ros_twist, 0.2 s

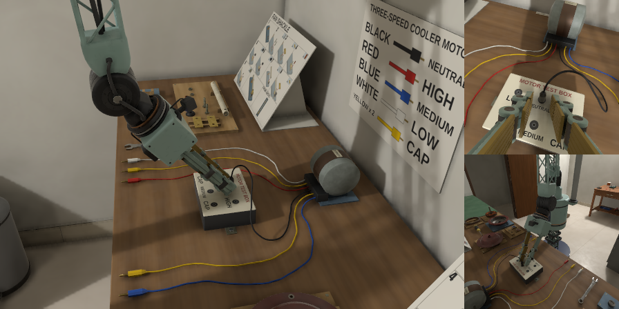R 688 390 76, 61 11 -79, 17 -99 0, 34. Camera 541 -390 651, 18 82 -54, 98 -21 1

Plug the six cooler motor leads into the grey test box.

twist: {linear: {x: -0.074, y: 0.018, z: 0.091}, angular: {x: 0.10, y: 0.17, z: -0.02}}
gripper: {position: 0.034}
